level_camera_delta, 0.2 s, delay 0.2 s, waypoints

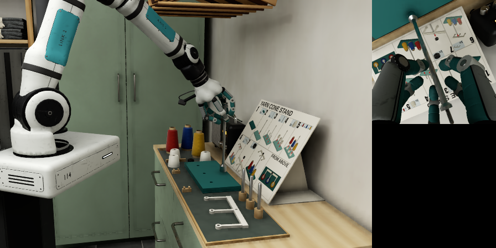R 134 228 1255, 54 80 25, 71 -60 37, 39, tips 0 -27 146, 26 -8 146, 16 22 147, -16 22 146, -26 -8 146. Base. Camera 463, 0 20 98, 100 -1 0

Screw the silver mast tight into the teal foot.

R502474502473464506485t500508497i489503496m493491496r506491496l512503496 B500500500
